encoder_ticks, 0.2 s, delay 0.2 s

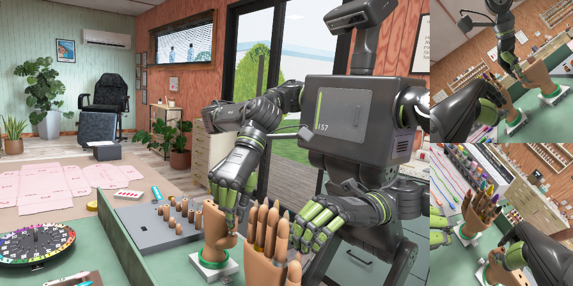R joints 76 9 -77 90 43 -79 59, 530 81 963, 2 2 -100, 94 33 3, 5, tips 15 33 124, 16 60 126, 7 45 63, -10 43 56, -22 42 51. L joints 37 68 -72 135 -29 -49 93, 451 177 940, 63 -19 -75, -72 21 -66, 8, tips 15 -36 124, 21 -58 125, 4 -58 125, -12 -58 122, -28 -60 109. Torso joints 425. Camera 858 461 1218, -57 -80 -21, -82 57 6
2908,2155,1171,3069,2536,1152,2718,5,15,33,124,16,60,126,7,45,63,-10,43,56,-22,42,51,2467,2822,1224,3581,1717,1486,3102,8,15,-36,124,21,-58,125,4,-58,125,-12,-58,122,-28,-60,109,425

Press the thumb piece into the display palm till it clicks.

2904,2158,1165,3074,2527,1161,2710,0,16,45,120,17,48,122,7,45,63,-11,43,56,-21,42,51,2467,2822,1224,3581,1717,1487,3102,8,15,-35,124,21,-59,125,4,-58,126,-12,-58,122,-28,-60,109,425
